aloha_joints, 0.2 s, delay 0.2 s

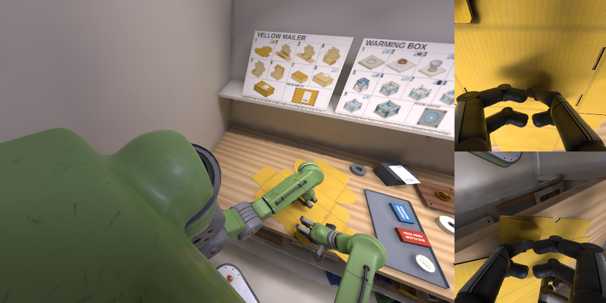R joints -17 -14 48 71 64 -110 -51, 466 43 26, 7 52 -85, -30 82 48, 0, tips 0 1 146, 18 11 108, -18 11 108, -18 -11 108. L joints -5 6 34 67 41 -117 -41, 585 142 19, 21 -5 -98, -6 100 -6, 0, tips 0 -1 147, 18 -11 108, -18 -11 108, -18 11 108. Torso joints 754. Base. Head 54 46. Camera 76 65 742, 40 56 -72, 81 -58 0
[-0.094, 0.106, 0.589, 1.177, 0.711, -2.035, -0.720, 0.00, 0.000, -0.001, 0.147, 0.018, -0.011, 0.108, -0.018, -0.011, 0.108, -0.018, 0.011, 0.108, -0.289, -0.251, 0.842, 1.233, 1.122, -1.923, -0.882, 0.00, 0.000, 0.001, 0.146, 0.018, 0.011, 0.108, -0.018, 0.011, 0.108, -0.018, -0.011, 0.108, 0.754, 0.000, 0.000, 0.000, 0.946, 0.808]

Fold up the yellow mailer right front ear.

[-0.095, 0.114, 0.571, 1.160, 0.703, -2.017, -0.729, 0.03, 0.003, 0.008, 0.151, 0.018, -0.012, 0.109, -0.018, -0.011, 0.108, -0.018, 0.011, 0.109, -0.133, -0.236, 0.946, 1.197, 1.279, -2.141, -0.851, 0.00, 0.000, 0.000, 0.147, 0.018, 0.012, 0.109, -0.018, 0.011, 0.108, -0.018, -0.011, 0.108, 0.752, 0.000, 0.000, 0.000, 0.946, 0.808]
